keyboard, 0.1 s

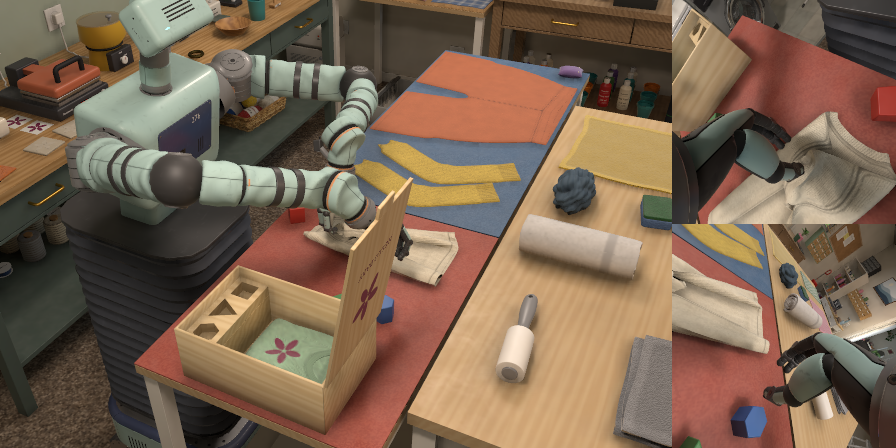R 80 891 1132, 8 99 -12, 94 -3 35, 32, tips 13 17 105, 18 62 105, 3 62 105. L -25 935 1327, 20 92 34, 47 -39 79, 32, tips 12 -17 105, 18 -61 105, 3 -62 105. Base. Camera 1004, -2 58 81, 100 3 0

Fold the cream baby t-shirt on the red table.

R> x1 L> d7 r3 w2 k1 z2
